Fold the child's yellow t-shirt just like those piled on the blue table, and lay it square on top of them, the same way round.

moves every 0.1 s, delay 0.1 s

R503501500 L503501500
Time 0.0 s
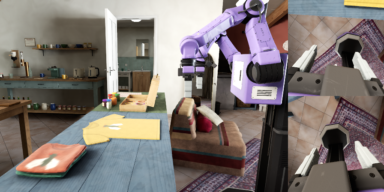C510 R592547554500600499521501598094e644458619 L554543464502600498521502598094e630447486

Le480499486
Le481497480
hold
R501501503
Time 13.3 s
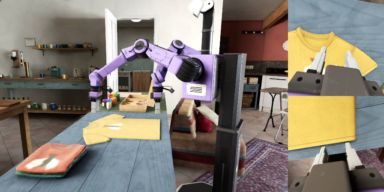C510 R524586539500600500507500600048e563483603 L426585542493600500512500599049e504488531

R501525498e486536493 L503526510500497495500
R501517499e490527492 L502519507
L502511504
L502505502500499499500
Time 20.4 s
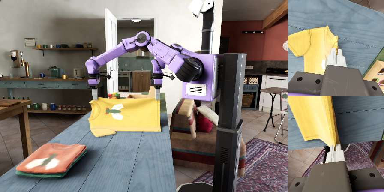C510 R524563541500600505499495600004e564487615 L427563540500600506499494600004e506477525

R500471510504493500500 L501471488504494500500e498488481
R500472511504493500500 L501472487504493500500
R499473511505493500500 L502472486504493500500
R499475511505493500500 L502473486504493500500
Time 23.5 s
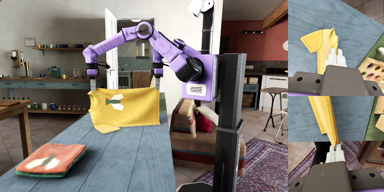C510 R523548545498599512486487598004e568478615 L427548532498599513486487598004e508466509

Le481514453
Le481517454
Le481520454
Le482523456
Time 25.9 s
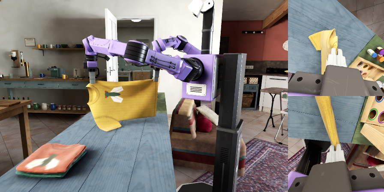C510 R521535552493597521470478593004e572473616 L429535521493597522470477593004e498494459

R491478516506487503500 L508478476506487502500
R490479516506487503500 L509479476506487502500
R489480516506487503500 L509479476506487503500
R488480516506487503500 L509479476506487503500
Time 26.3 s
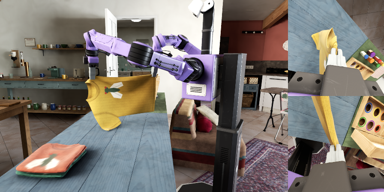C510 R518528556487596526458471586004e574471617 L431528513487595527458470586004e503496451

R486480516506487504500e492503487 L510480476506486503500
R485480516506486504500 L510480475505486503500
R483481516506486504500 L511480476505486504500
R482481515506485504500 L511481476505486504500
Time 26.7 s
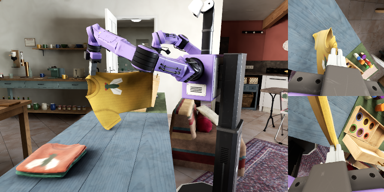C510 R513522560480593530447464577004e574471619 L433522506479593531448463577004e507500443

R481482514506485505500 L512482476505485504500
R480483513505485505500 L512483476505485504500
R479484513505485505500e487512489 L513484476504485504500
R478486512504486505500 L513485477504485504500
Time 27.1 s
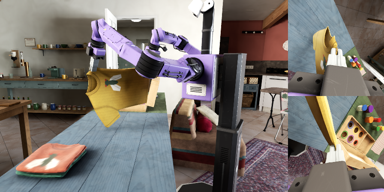C510 R507516564471590531438457566004e574473621 L436516498470590532438456566004e512506438

R477488511504486505500 L514487478504485504500
R476490510504486506500 L514488479504486505500
R476491509504485506500 L515491479504486505500
R476493507504485506500e483518488 L515492479504486505500e516525489
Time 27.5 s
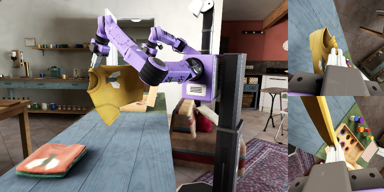C510 R500511567462588530431452554004e573477623 L440512491461587531431451553004e515513434

R476494506504486506500e482519487 L515494480503486505500
R475496505503486506500 L515495481503486505500
R474496504503486506500 L515495482503486505500
R474497503503486507500 L515495482503486505500
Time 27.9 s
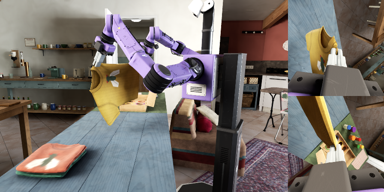C510 R492509569453584527427446541004e570482625 L445509484452583528428445541004e519519431

R475497502503487507500 L515495483502486505500
R475497502502487507500 L514495484502487506500
R475497501502487506500e484517481 L514496485502487506500
R474497500502487506500e484516479 L514496486502488505500
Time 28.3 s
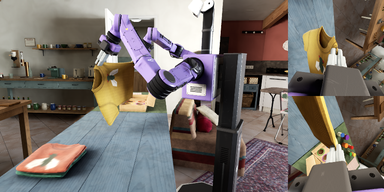C510 R484508569444580522425440529004e568487625 L449508478444579522426439529004e523524430

R474498499502488506500e484516478 L514496486501488505500
R475498498501488506500 L514497487501488505500
R476499497501488506500 L514497488501488505500
R477499496501489506500 L514497489501488505500
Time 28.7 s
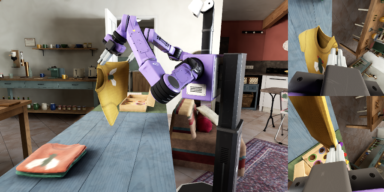C510 R475507568437576516426435518004e565492624 L453507474437576516427435518004e527528429

R478499496501489506500 L513497490501489505500
R479499496500490506500 L513498491500489505500e516513496
R483500497500491505500 L511498493500491504500
R489500498
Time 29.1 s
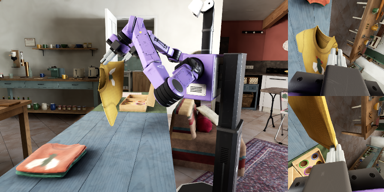C510 R468506567432573509428431509004e564496623 L456507470431572509429430509004e530531428

hold
hold
hold
hold
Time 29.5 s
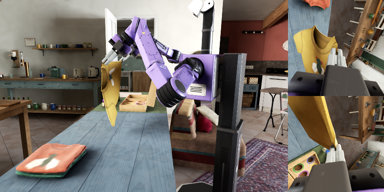C510 R465506566430571505429429505004e563497623 L458507469429570505430429505004e531531427

hold
hold
hold
R503501501 L502498502
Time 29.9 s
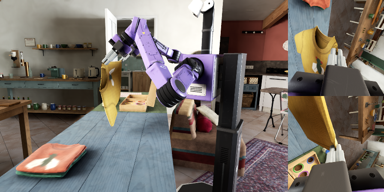C510 R465506566430571505429429505004e563497623 L458507469429570505430429505004e531531427

hold
hold
hold
hold
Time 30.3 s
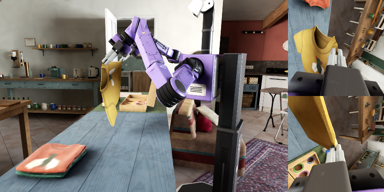C510 R465506566430571505429429505004e563497623 L458506469429570505430429505004e531530427

hold
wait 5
R502501503 L501498503
R501501504 B499500502
R501501505 L500499505 B499500504
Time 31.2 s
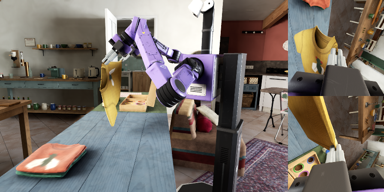C510 R465506566430571505429429505004e563497623 L458506469429570505430429505004e531530427

R501500505 L500499505500501500500 B498500506
R501500506500501500500 L498499507 B498500508
R501501509 L497499509 B498500509
R501501511500502500500e493501483 L495499511501502500500 B497500511
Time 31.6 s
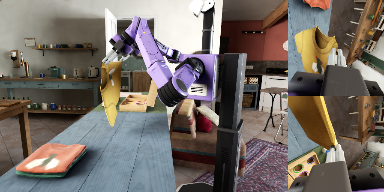C510 R465506564430571504429429504004e563497622 L458506467429571505430429505004e533530426

R500501515500502500500 L494499514 B497500512
R500501516500503500500 L493498517500503500500 B496500514
R501500518500503500500 L491498519500503500500 B496500514
R500501521500503500500 L489499522500503500500 B495500516
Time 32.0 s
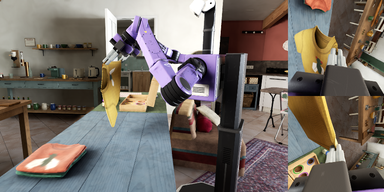C510 R464506562430571504429429503004e561498621 L459506465429571504429429503004e535528423

R501501524500504500500 L488499524500503501500 B495500517
R500501526500504500500 L487499527500504501500 B495500519
R500501527500504500500e497499492 L486499528500504501500 B495500520
R500501529500505500500e497501493 L485499530500505500500 B494500521
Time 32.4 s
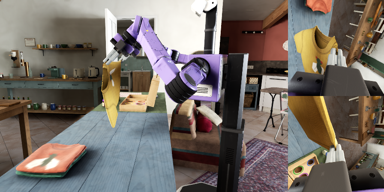C510 R464506560430571503429430503004e560497621 L460506463429571503430429503004e539524419

R500501530500505500500 L484499531500505500500 B494500522
R502500532500506501500 L484499532501506500500 B494500523
R503500532500505501500 L484499533501506501500 B493500524
R503500534500506500500 L484499536501506501500 B493500525
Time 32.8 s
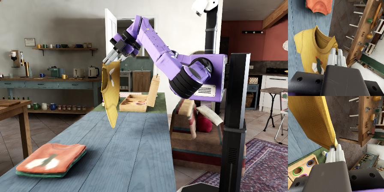C510 R463506559430571502429430502004e558498621 L460506462430571502429430502004e543519415

R504499535500506500500e499499497 L484498537500506501500 B493500525
R504499537500506500500e499501498 L483498539500506501500 B493500525
R503500539500507500500e499504499 L481499540500507500500 B492500526
R504500540500507500500 L481499541500507500500 B492500526
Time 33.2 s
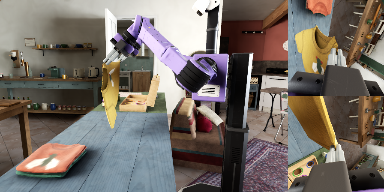C510 R463506558430571502429430502004e557498621 L460506461429571502429429502004e549513411

R504499540500507500500 L481499542501507501500 B493500527
R504499541500507500500 L480499542501507501500 B493500526
R502500542500507500500e500500499 L478499544501507501500 B493500526
R500501543500507500500e500503500 L477500545500507500500 B492500526
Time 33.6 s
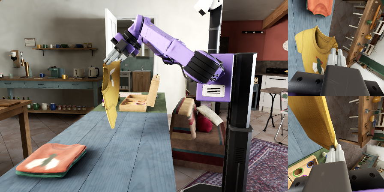C510 R464506557430571502429429501004e555499622 L461506460429571502429429501004e555506409

R501501543500507500500 L477500545500507500500 B493500526
R502500542500507500500 L478499545500507500500 B493500526
R502500542500507500500 L478500544501507500500 B493500525
R501501542500507500500e500500499 L478500544501508501500 B493500525
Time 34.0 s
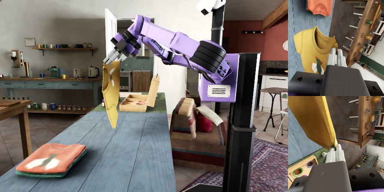C510 R463506557430571502429429501004e554500623 L461506460429571501429429501004e559498409

R501501541500507500500e499501498 L479500544501508501500 B493500524
R502501541500507500500e499501498 L479500543500507501500 B493500524
R502501540500507500500e499500498 L479500542500507500500 B493500523
R502501539500507500500e499501498 L480499541500506500500 B494500522
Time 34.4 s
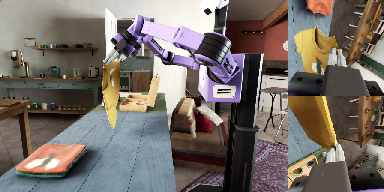C510 R463506558430571502429430502004e553501623 L461506460429571502429429502004e563492410

R502501538500506500500 L481500540501506500500 B494500521
R501501537500506500500 L481500539501506501500 B495500520
R502501536500506500500 L482500538501506501500 B495500518
R503500534500506500500 L484499536500506501500 B495500517
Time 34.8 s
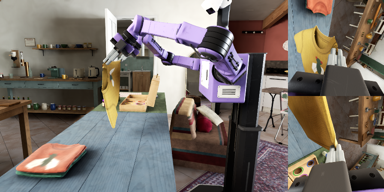C510 R464506559430571503429429502004e552502624 L460506461429571502429429502004e565487413

R503500532500505500500e498500496 L485500534500506500500 B495500516
R503500530500505500500e496501493 L487500532500505500500 B496500515
R502501528500504500500 L487500530500505500500 B496500513
R501502526500504500500 L488500527500504500500 B496500511
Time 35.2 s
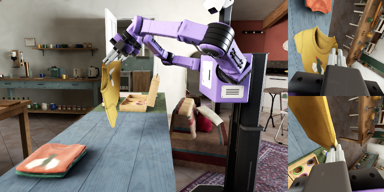C510 R464506561429571503429429503004e552502626 L460506463429571503429429503004e566484416

R502501524500504500500 L489500525500504500500 B497500510
R503500522500504500500 L492500523500504501500 B498500508
R504500519 L493500521 B498500507
R503501517500503500500 L494500518500503501500e489508506 B498500505
